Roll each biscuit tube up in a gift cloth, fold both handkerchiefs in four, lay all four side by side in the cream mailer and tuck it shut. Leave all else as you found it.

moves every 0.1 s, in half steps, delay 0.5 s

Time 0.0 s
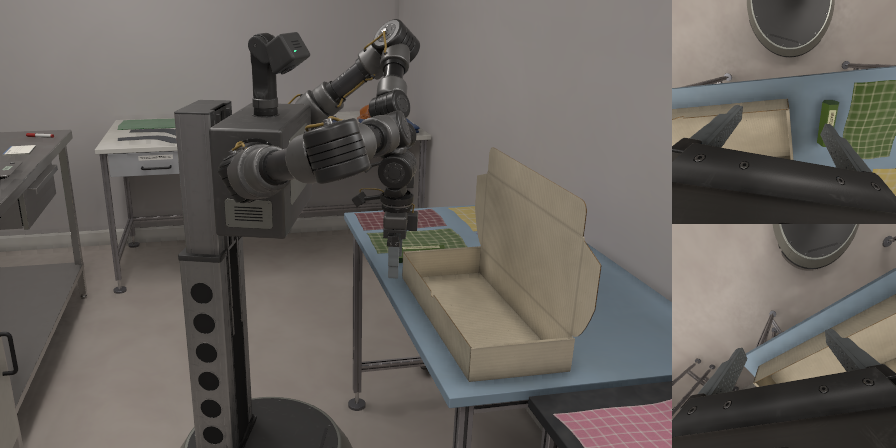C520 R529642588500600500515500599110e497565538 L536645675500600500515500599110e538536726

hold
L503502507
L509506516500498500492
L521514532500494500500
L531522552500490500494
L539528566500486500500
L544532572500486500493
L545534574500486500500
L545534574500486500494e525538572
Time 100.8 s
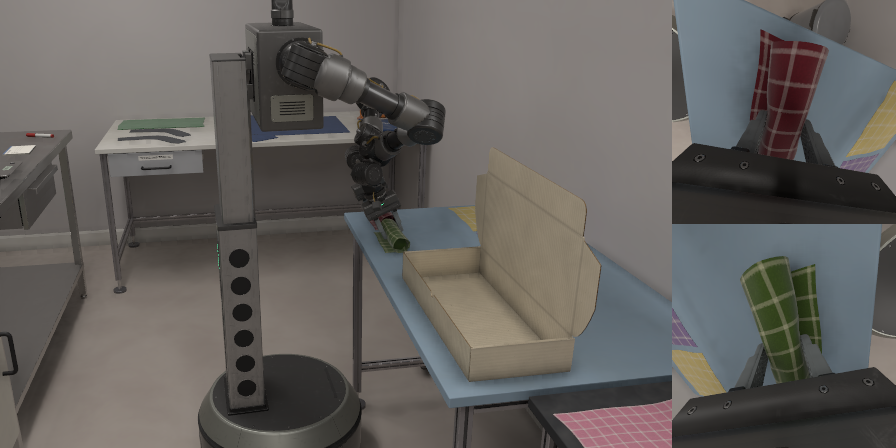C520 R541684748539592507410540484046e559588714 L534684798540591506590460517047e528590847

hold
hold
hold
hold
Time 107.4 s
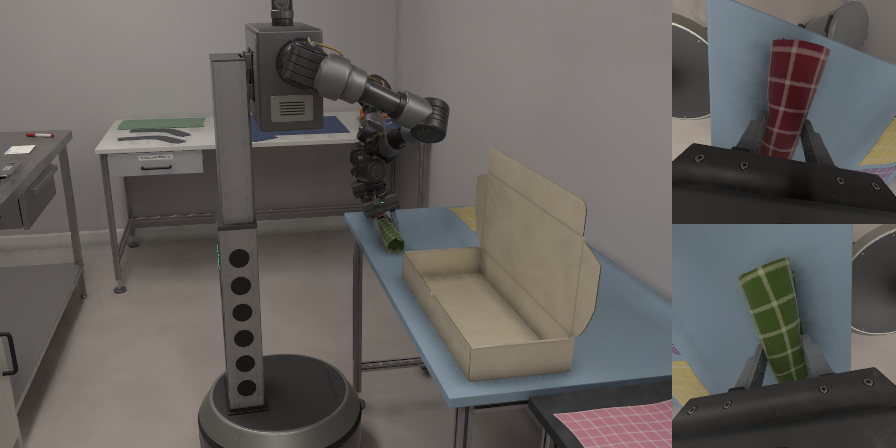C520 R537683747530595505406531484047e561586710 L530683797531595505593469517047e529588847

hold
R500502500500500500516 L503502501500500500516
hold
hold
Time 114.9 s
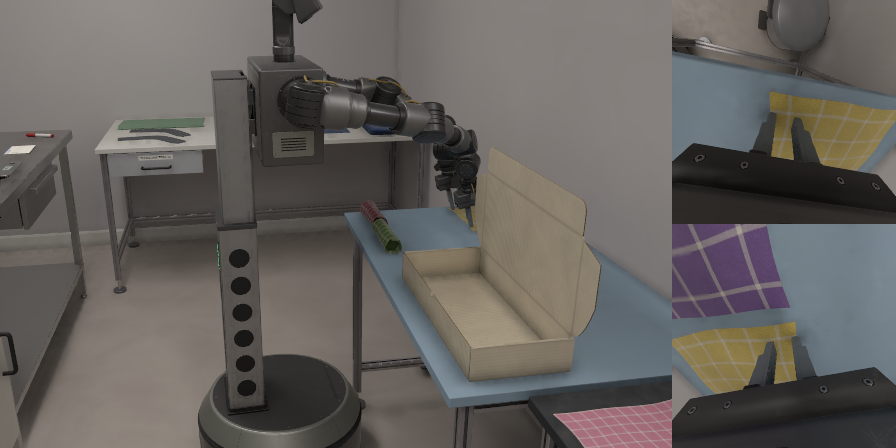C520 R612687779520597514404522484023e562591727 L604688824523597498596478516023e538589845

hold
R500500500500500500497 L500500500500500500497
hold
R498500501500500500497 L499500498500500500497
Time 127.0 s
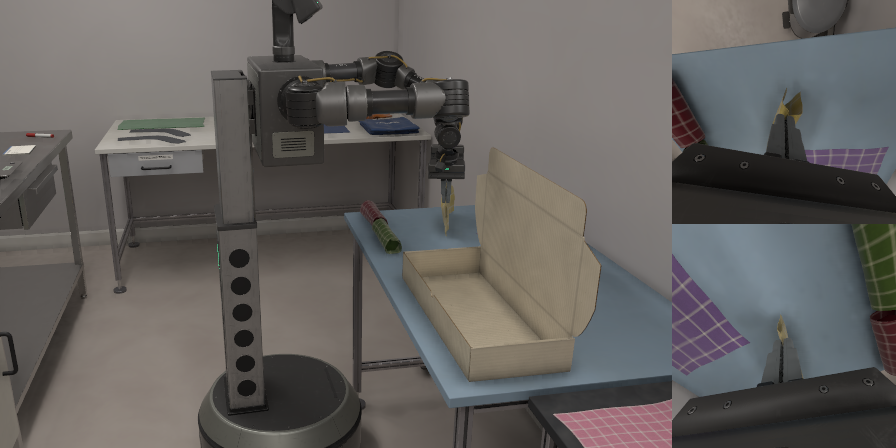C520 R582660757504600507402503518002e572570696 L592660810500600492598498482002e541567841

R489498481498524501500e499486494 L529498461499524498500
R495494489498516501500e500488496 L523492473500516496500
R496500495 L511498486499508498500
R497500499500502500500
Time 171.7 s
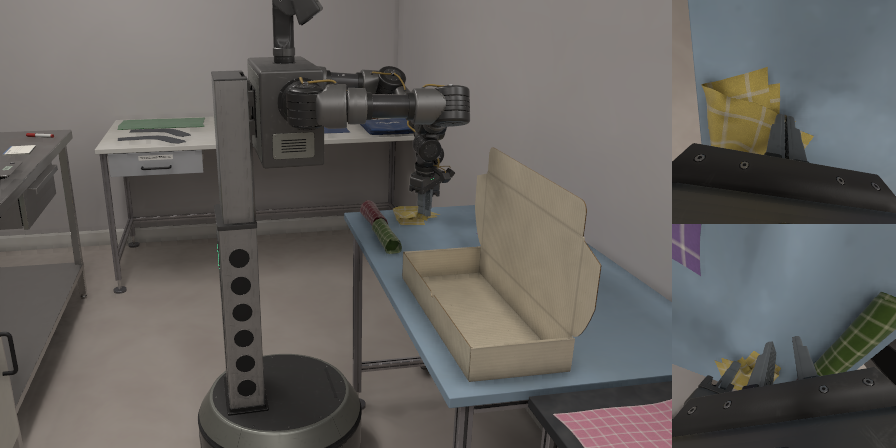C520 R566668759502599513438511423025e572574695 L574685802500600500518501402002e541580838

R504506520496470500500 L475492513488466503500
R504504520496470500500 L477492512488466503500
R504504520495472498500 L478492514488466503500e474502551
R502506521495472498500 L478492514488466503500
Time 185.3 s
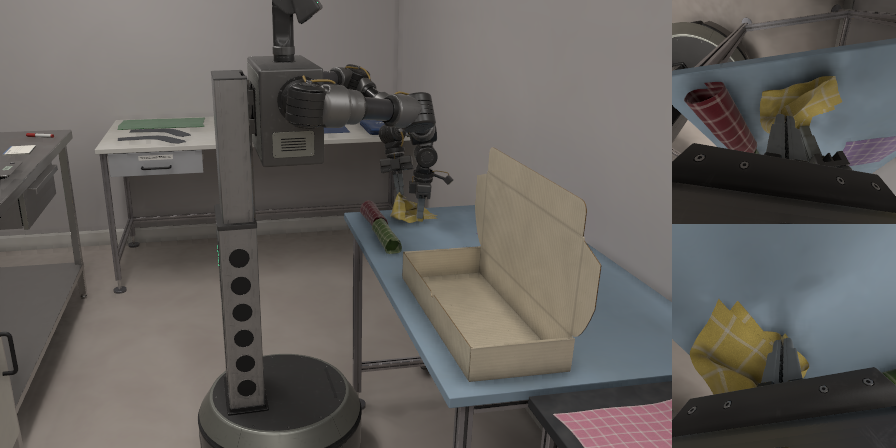C520 R567684793495600500496500400002e556585740 L552671816512594468598483487002e513582886

R497454462503534501500 L500466496508490508500
R497456462503534501500 L500466496509490505500
R497456462501534502500e521466454 L498466496507492506500
R497456464501534502500e516462456 L498466496506492504500e509482492
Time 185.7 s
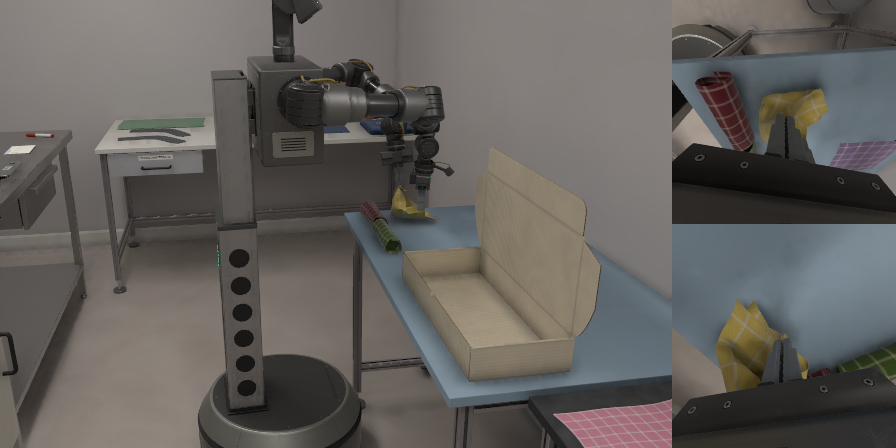C520 R566675788494600502484501401002e561580734 L552665815511596474599486492002e516577884

R496454467501534502500 L498466496504492505500e511468484
R496456467501534502500e513466455 L498466496504494505500e511460484
R495458467501534502500e509458461 L499464494504494505500
R494456470501534502500e506460465 L499466492504494505500
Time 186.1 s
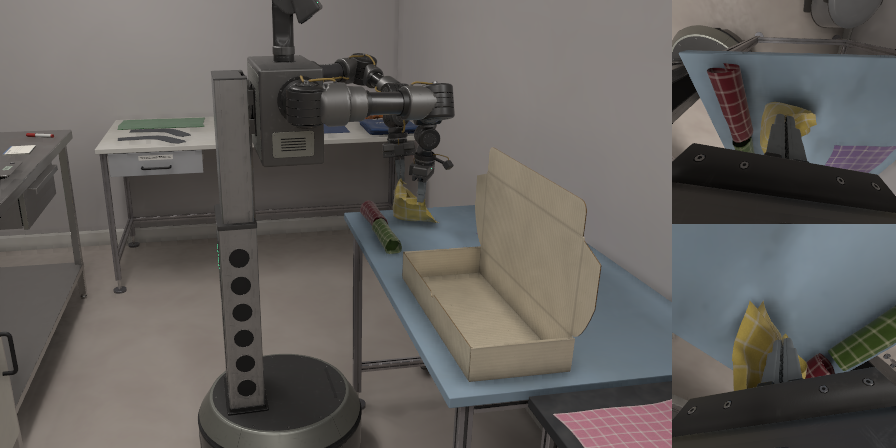C520 R566666781495600505461502408002e566576722 L552658815509598480600491499002e519572880

R492458471501534502500e505468465 L499466494503494503500
R493458473499534503500e503462466 L500466496503494503500
R491456475499534503500e501458471 L500464496503494503500
R491458475499534503500e500460470 L499466494504494505500
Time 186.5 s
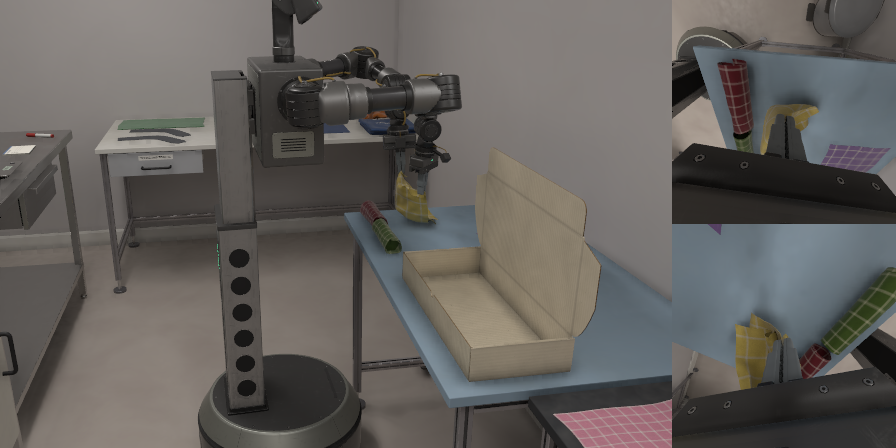C520 R565657774496600507440503420002e569569713 L552651814507598483600494503002e521565878

R491458474501534502500 L499466494504492505500e505460482
R493458473501536502500 L499466494504492505500e503452481
R493456473501536502500e496464467 L499464494503494503500e501454482
R493458473501534502500e494454470 L498466494503494503500e500466485
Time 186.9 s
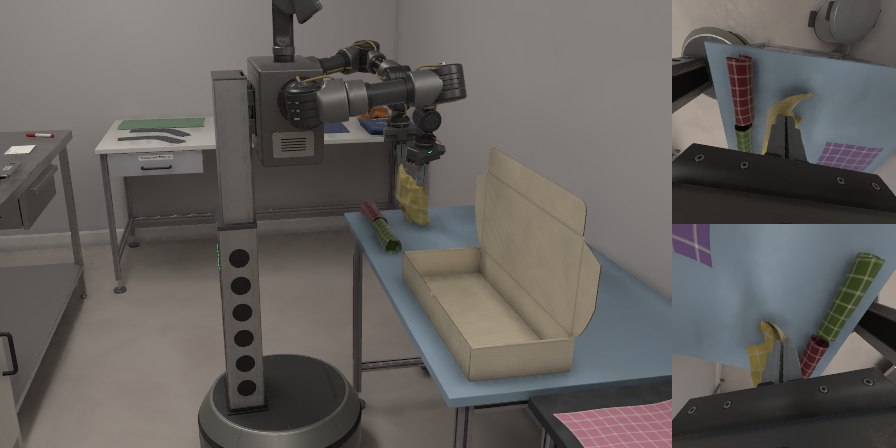C520 R563648767497600508421502439002e570558705 L552643812505599486600496508002e523558874

R493460475501532502500e492456471 L498470496503494503500
R492462477499530503500 L499474498503496503500
R495470483499524503500 L499482498
R496480486501516502500 L499490498501498502500
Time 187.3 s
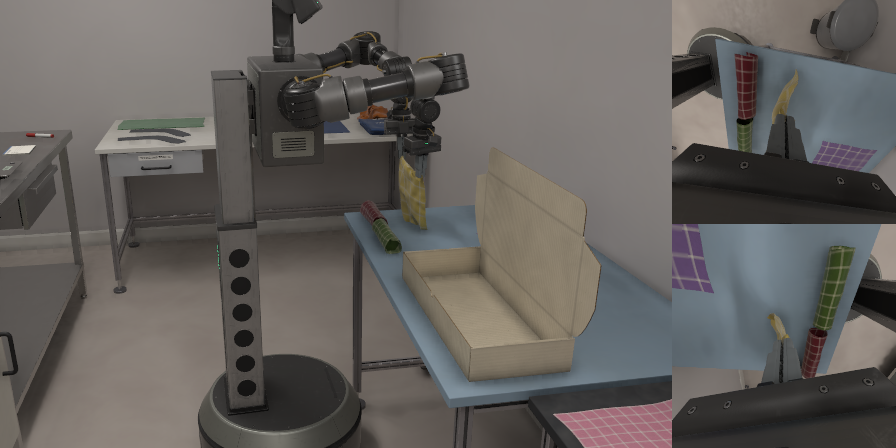C520 R562639762498600509408502460002e570552698 L552636811503599489599499512002e524550871

R499490492501508502500 L500494500
R501498497500504500500
hold
R500500500
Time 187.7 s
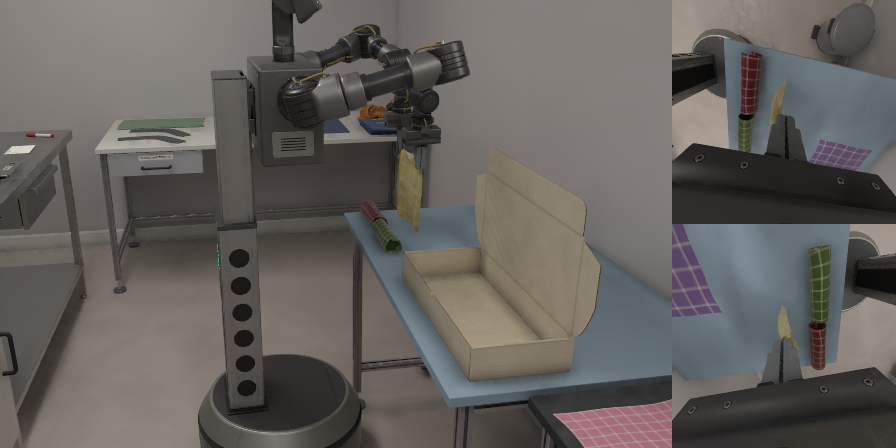C520 R560632758499599510402501478002e568546694 L552631811502600491599500515002e524546869

hold
hold
hold
hold
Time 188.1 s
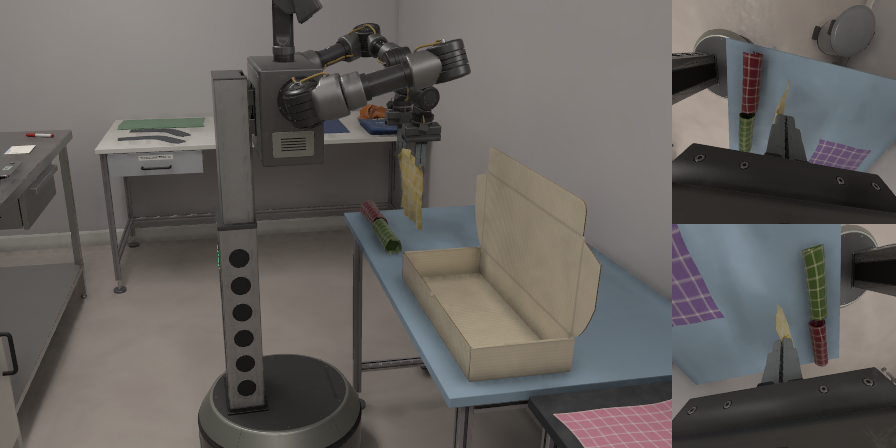C520 R560630757499599511401500484002e568544691 L552630810501600491599500516002e524545869

hold
hold
hold
hold
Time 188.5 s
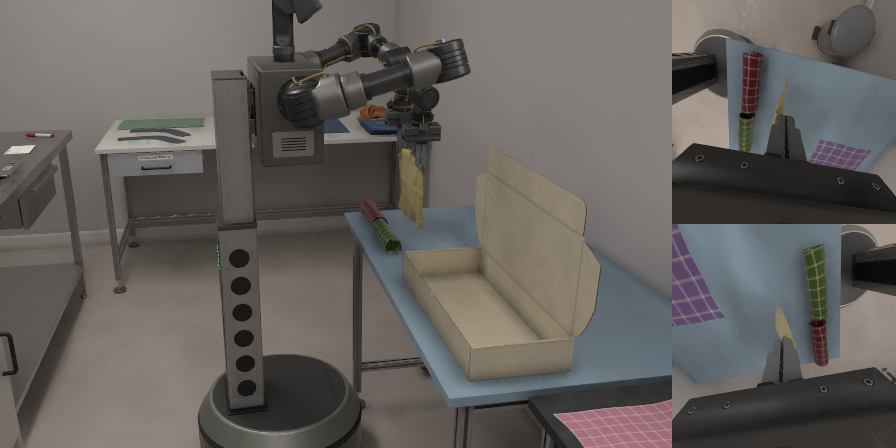C520 R560630757499599511401500484002e568544691 L552630810501600491599500516002e524545869

hold
hold
hold
R494502502 L493502505
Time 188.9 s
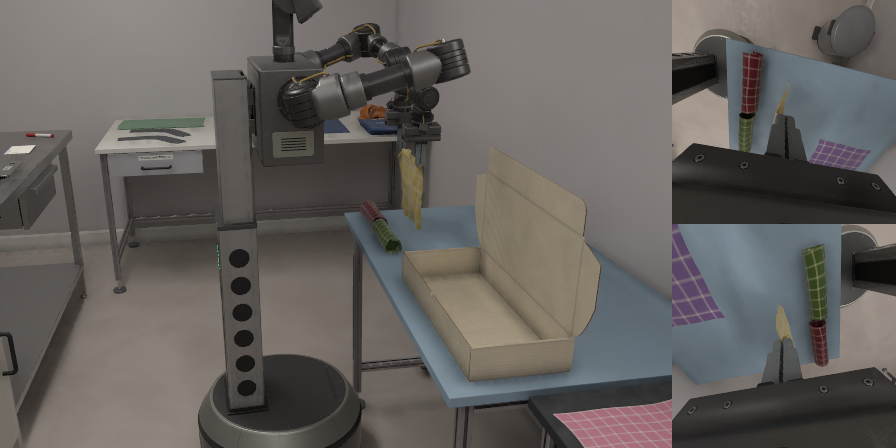C520 R560630757499599511401500484002e568544691 L552630811501600491599500516002e524545869

R489504509 L487504510
R479508518 L479508518
R473510523 L474510525
R475512524 L477512527
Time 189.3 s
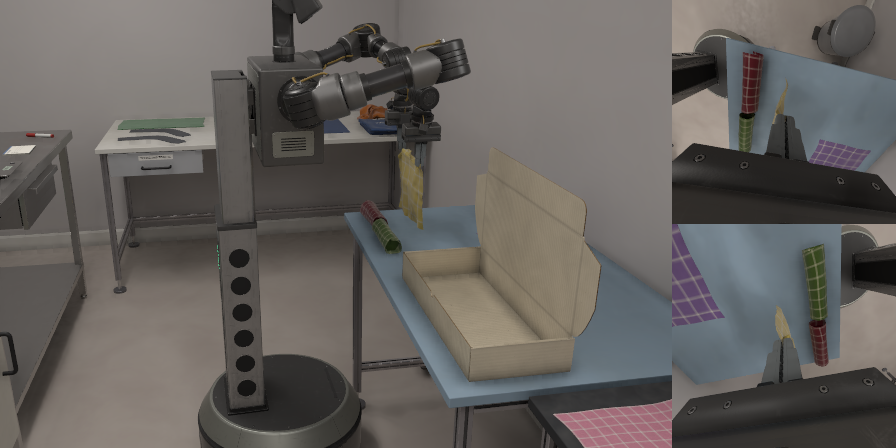C520 R560630757499599511401500484002e568544691 L552630811501600491599500516002e524545869

R484514522 L483514525
R503518516499500498500 L501520517502500499500
R519524509 L518526512504500498500
R529528507501500497500 L530528509503500497500
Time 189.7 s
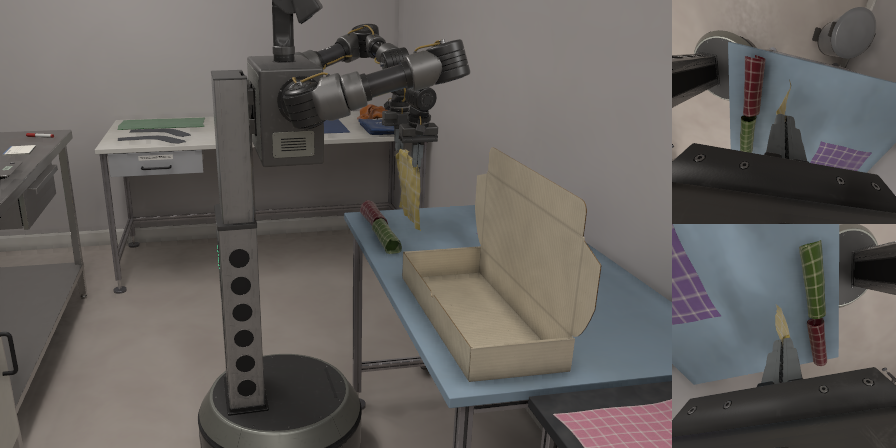C520 R557632760499599510401500484002e568545695 L548632813501600491599500516002e522546872

R533528505500500496500 L534528507503500497500
R535528506500500496500 L534528507503500497500
R535530506500500496500 L532528508503500497500
R535534506 L534532507502500495500
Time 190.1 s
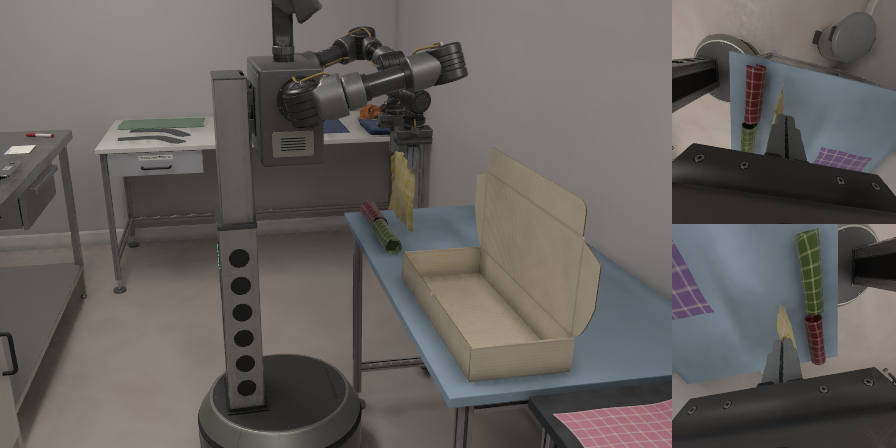C520 R556635764499599510401501484002e568548700 L548636817502600492599499516002e520549875

R537536506500500496500 L535536506e511516491
R539536505502500495500 L537536506500500496500e512518488
R538536503 L538536507502498495500
R537536504500502496500 L537536506
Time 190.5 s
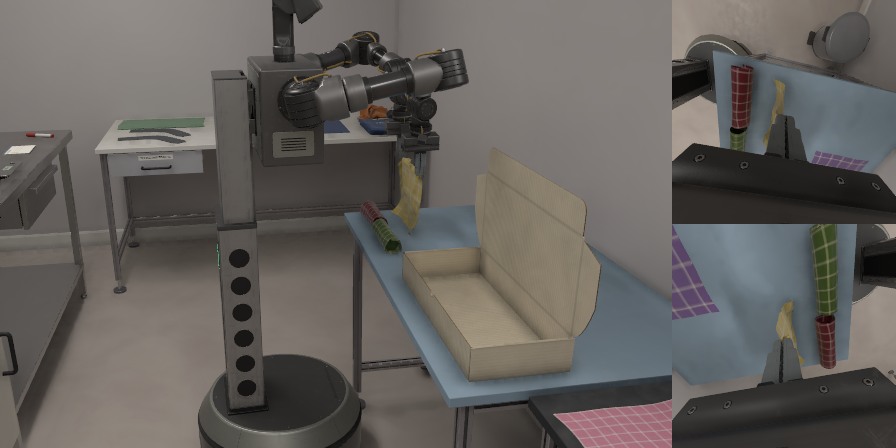C520 R562640765501599510401503484002e569551700 L554641819503600493599498516002e522552874

R539538505500502496500e501522513 L535536506500500496500
R539538505500500496500e501520508 L536536508500500496500
R537536506500500496500e501522508 L538536507502500495500
R539536505500500496500e501524508 L538536507
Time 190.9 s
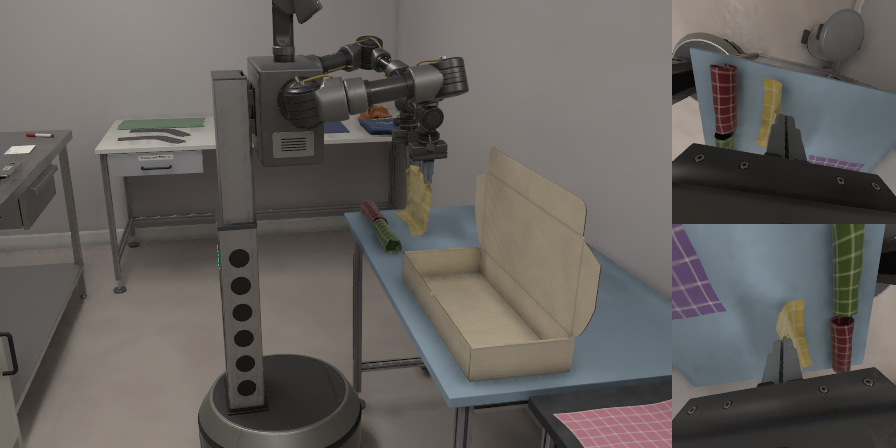C520 R569647766504599511402506483002e570556702 L561648820506600494599495516002e525556871

R539536505500500496500 L537536506502500495500
R539538505502500495500 L537536506
R537538506 L537536506500500496500
R539536505500500496500 L537536506500500496500
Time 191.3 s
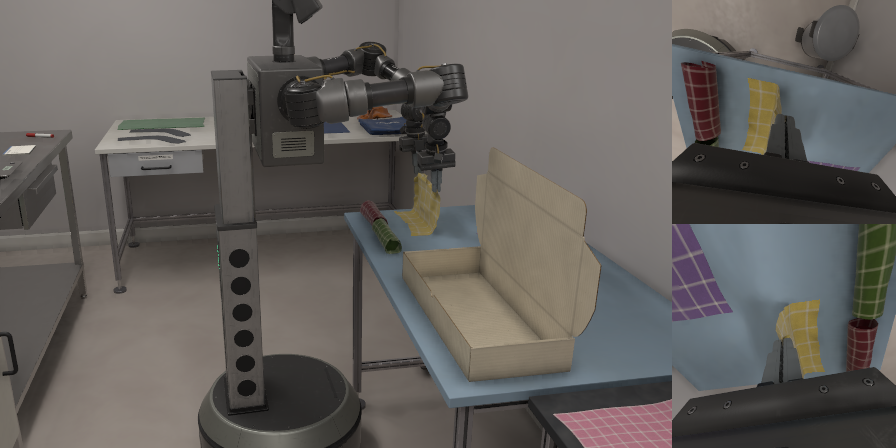C520 R577655767506599511402508484002e570561703 L568655821508599495598493516002e527561869

R539536505500500496500 L538536507
R539536505500500496500 L538536507502500495500
R539536505500500496500 L535536506
R539538505500500496500 L535536506502498495500
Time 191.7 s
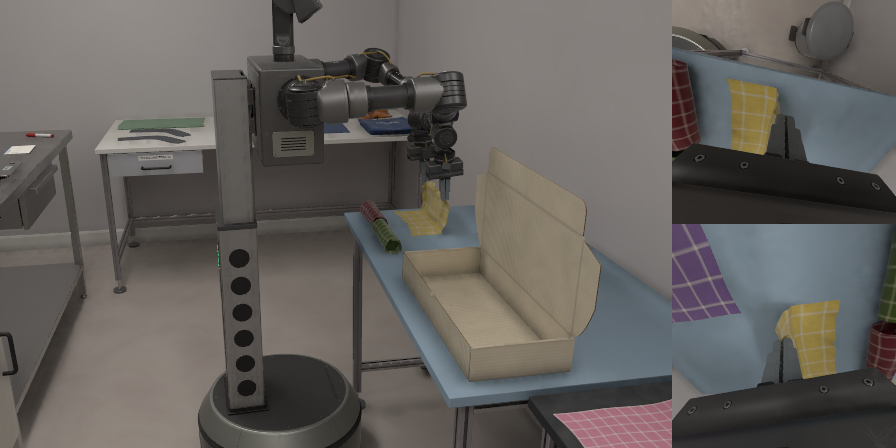C520 R585663769509599512402511484002e570568706 L577664823511599495598490516002e531568865

R539538505502502495500 L537536506
R537538504502502495500 L537536506500500496500
R538536503500500496500 L537536506500500496500
R539536505500500496500 L537536506502500495500
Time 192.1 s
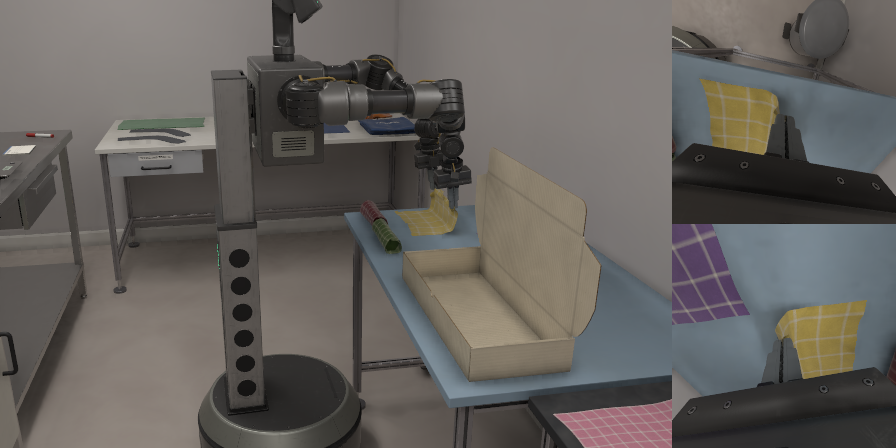C520 R592670770510599512402512484002e570572708 L583670824513599496598488516002e533572862

R540536507500500496500 L536536508
R537536504499500494500 L536536508502500495500
R537534504 L535534506
R529528503500500496500 L528528505
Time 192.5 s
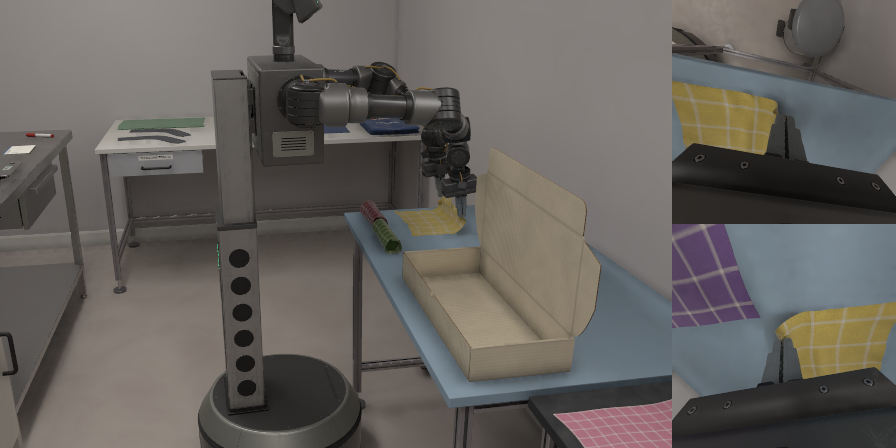C520 R599677771513598513402515484002e569578712 L591678825515599496598485516002e535578857

R522520501 L520520502501500497500
R513510501
L503502501
hold
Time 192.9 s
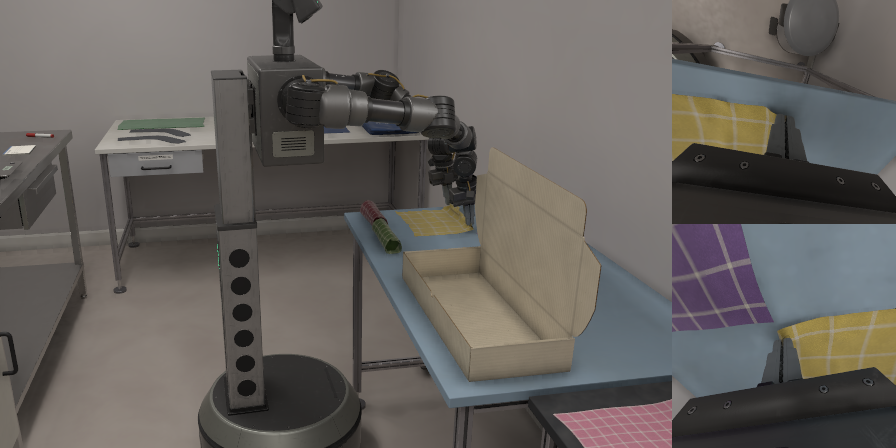C520 R606685772516598513403518484002e567585717 L598685826518598497597483516002e537584851

hold
hold
R502500499500500500510 L503500501500500500510
R504500498500500500508 L503498501500500500508
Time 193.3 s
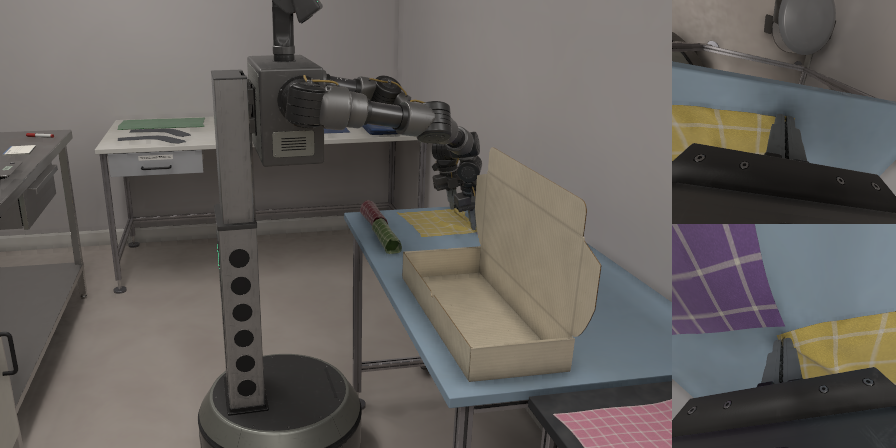C520 R610688773517598513403519484002e565589721 L602689826519598498597481515002e538589846

R504500500 L504498500
R505498502500500500506 L506498499500500500504
R507494501 L507496501
R509488500500500500510 L507490501500500500510
R507480501 L508480499
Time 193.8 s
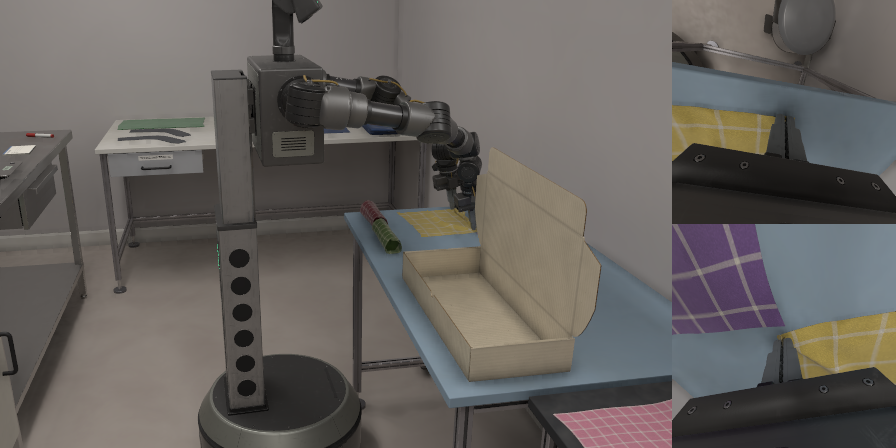C520 R611688773517598513403519484002e564590721 L602689827519598498597481515004e538589846

R507474501500500500505 L506472499500500500505
R494468496498500501500 L495468498501500502500
R477464492498500505506 L478466494500500504506
R450462485496502511500e518452471 L452462486498500512500e493458529
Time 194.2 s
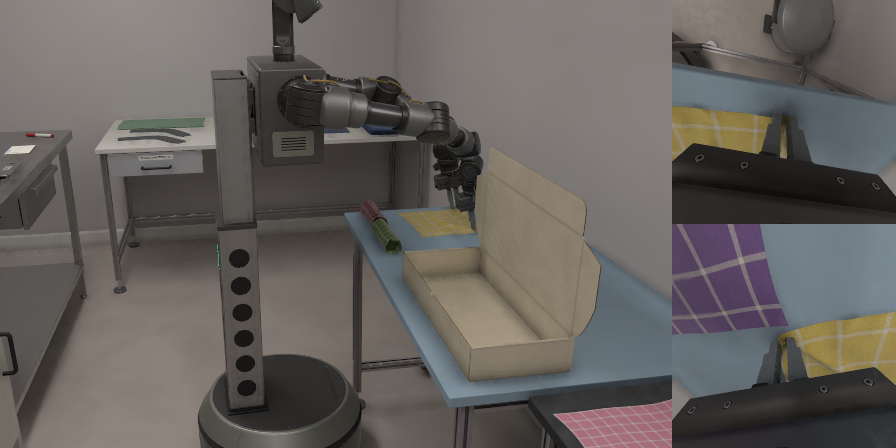C520 R612688773517598513403519484016e564590722 L603688827519598498597481516011e538589844

R431460477493502514503 L431460482497500514504e493456538
R431466476493500514500 L428464481497500514500e493460534
R445472483494500511500 L442472486497500512500e492474527
R468486492 L467484490
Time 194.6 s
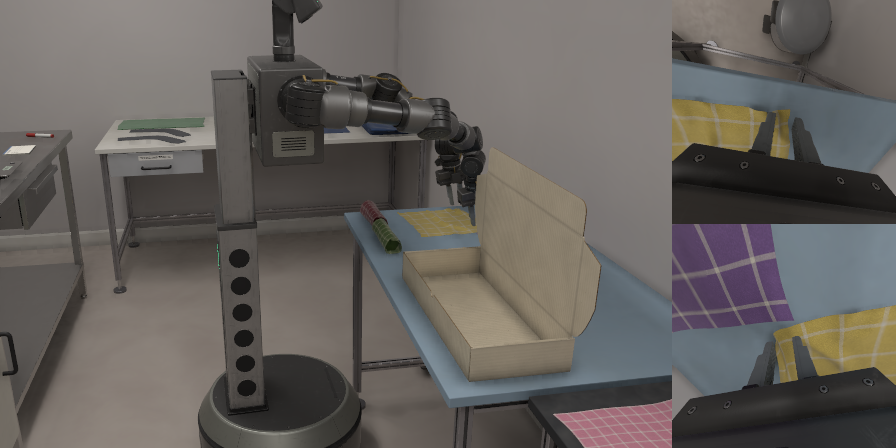C520 R613683773517598513403519484025e565586722 L604684827519598498597482516024e539586845

R489496496 L489496496500500504500
hold
hold
hold
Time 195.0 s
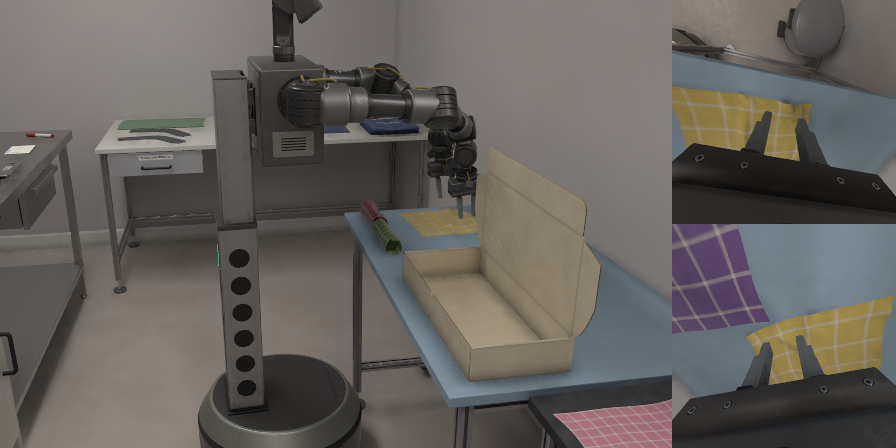C520 R601676769509599509402511484034e568577715 L592676824511599497598489516034e537578852

L497500499
R498504501501500502500 L495506498
R496514502499498503500 L492516497499498503500
R494528501498496505500 L489526494498496505500
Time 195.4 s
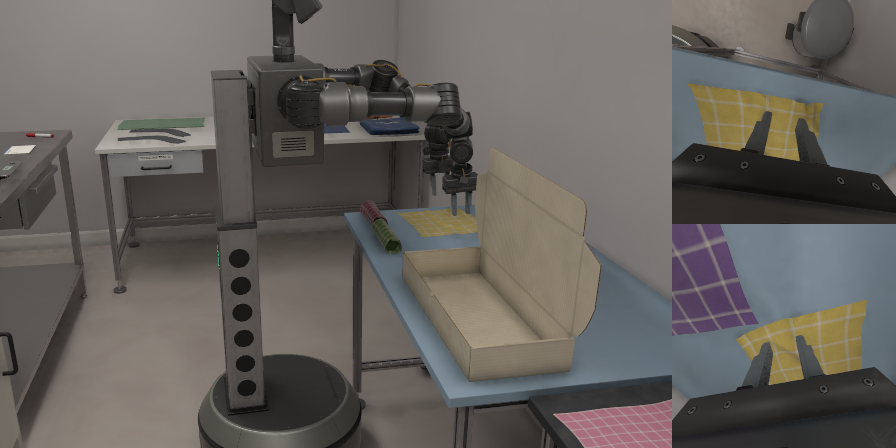C520 R597674768507599508402508484034e569576714 L588674823508600496598493516034e537576853

R491538500498494505500 L483536492498494505500
R490544498499492507500 L481544491498492505500
R490546498499492507500 L481544491498492505500
R493542499498494505500 L481540491498494505500
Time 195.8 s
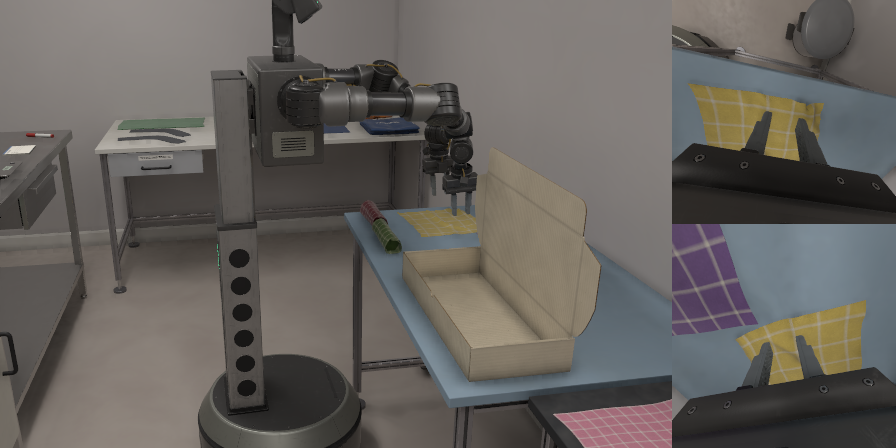C520 R597674768506600508402507484034e569577714 L588675822507600496599493516034e537577853

R496532500 L486532493500496504500
R496522500 L492524497499498503500
R497516499500500500500 L496518500
R500512500 L497514499
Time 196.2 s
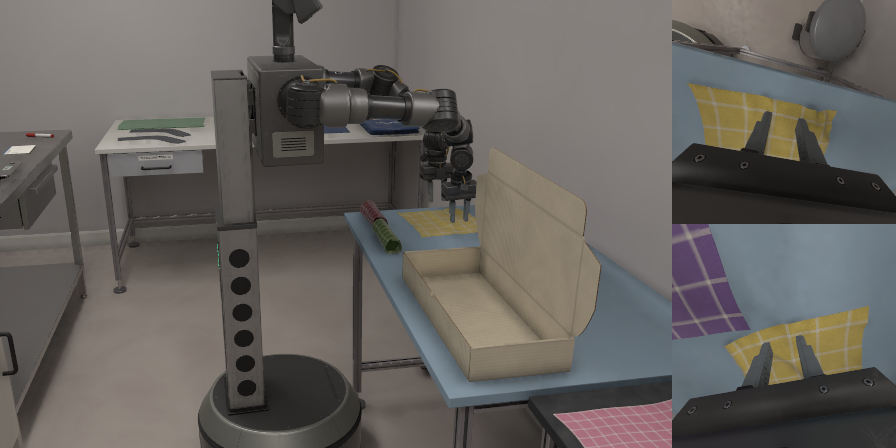C520 R595681768502600507402503480034e568581716 L585681821504600495598497520034e537581852

R500510500 L500510500
R500506500 L500506500
hold
hold
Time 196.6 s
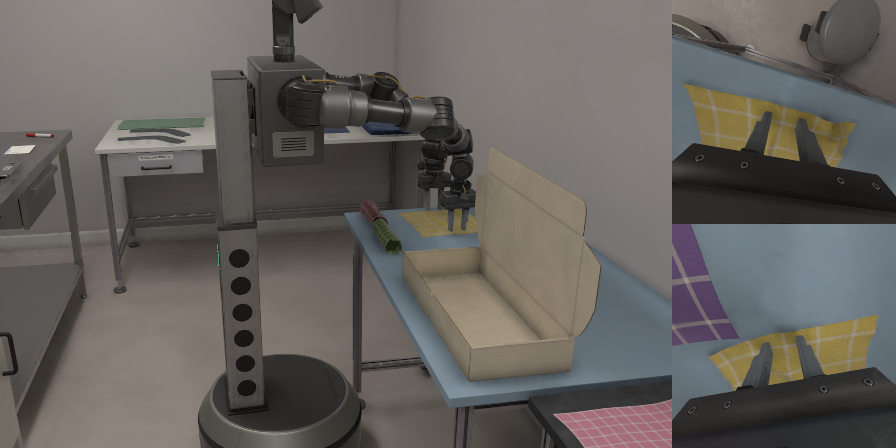C520 R594688768499600506403501477034e566587719 L582689820501600494597500523034e536587851

R500504500500500500495 L500506500500500500495
hold
hold
R502502499
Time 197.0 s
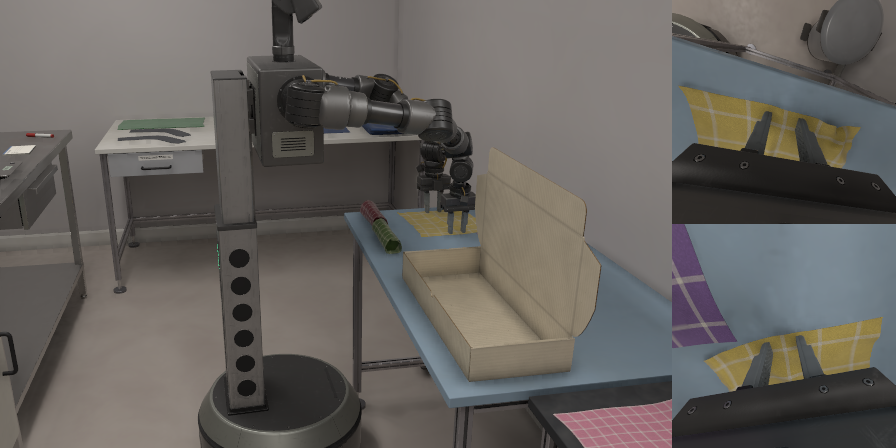C520 R594690768499600506403501477034e565588720 L582690820501600494597500523034e536588851

R502502499500500500495 L500506500500500500495
hold
hold
hold
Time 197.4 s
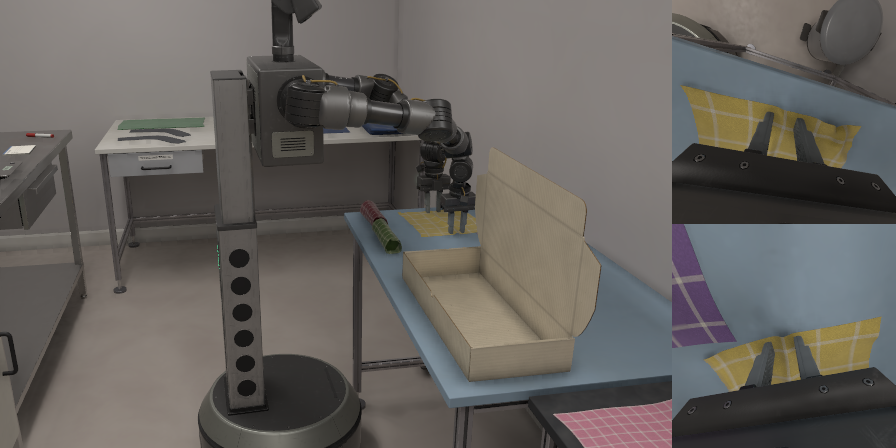C520 R594690768499600506403501477029e565588720 L582690820501600494597500523029e536588851

R502502499500500500496 L500506500500500500495
hold
hold
hold
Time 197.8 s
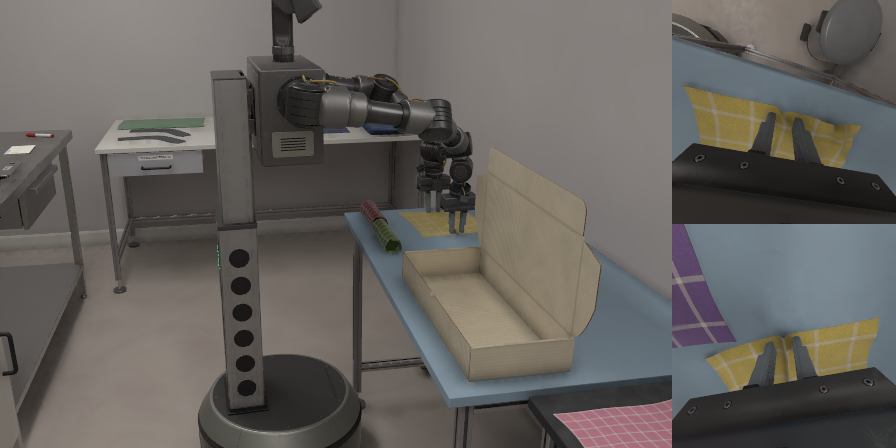C520 R594690768499600506403500477024e565588720 L582690820501600494597500523025e536588851

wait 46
R500502500500500500494 L500506500498500501495
hold
L500506500500500500495
hold
hold
hold
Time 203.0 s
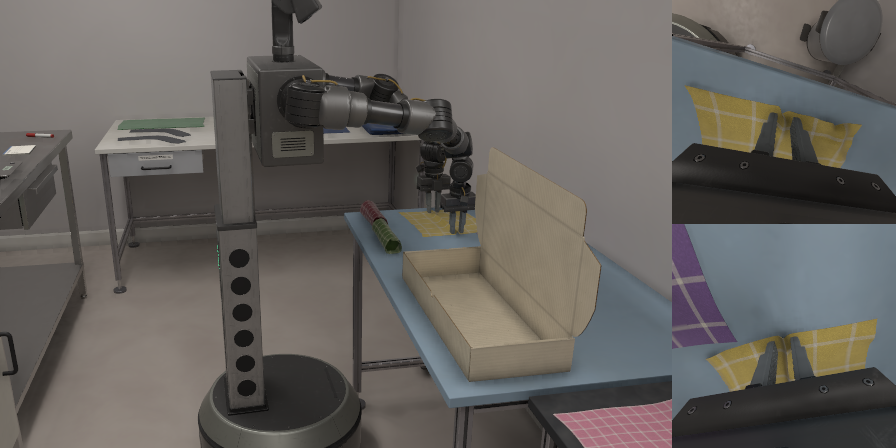C520 R594690768499600506403501477020e566588720 L582690820501600494597500523020e536588850

hold
hold
hold
hold
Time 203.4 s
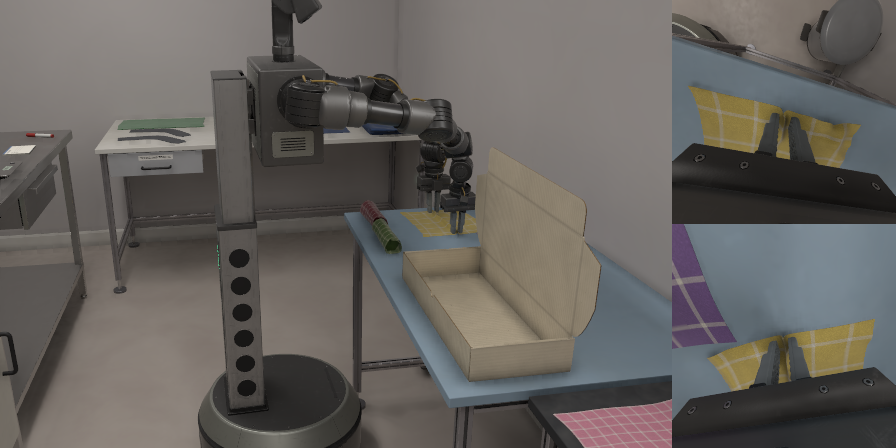C520 R594690768499600506403501477014e566588720 L582690820501600494597500523015e536588850

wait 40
R502502499500500500496 L501506502500500500495
hold
L500506500500500500495
R501502502 L500506500500500500497
hold
hold
L500506500498500501505
hold
hold
